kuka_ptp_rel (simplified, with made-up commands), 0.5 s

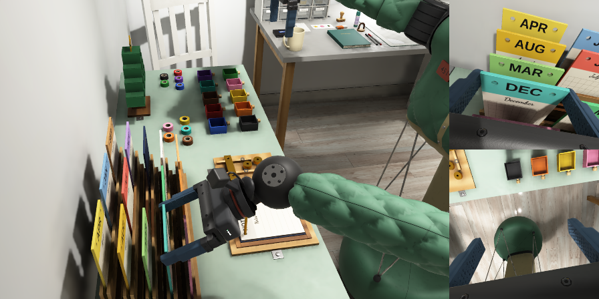R joints 107 52 -78 120 -68 106 -108, 608 -205 314, 0 0 -100, 0 -100 0, 110. L joints 92 54 -93 99 -144 45 -115, 997 323 171, 90 -7 -42, -8 -100 0, 104. Torso joints 524. Camera 1006 752 684, -19 -76 -62, -97 24 1

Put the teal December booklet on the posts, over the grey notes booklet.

L: PTP_REL {A1 6.69, A2 -0.44, A3 0.68, A4 -0.86, A5 9.05, A6 3.10, A7 -6.23}
L: GRIP(100.0)
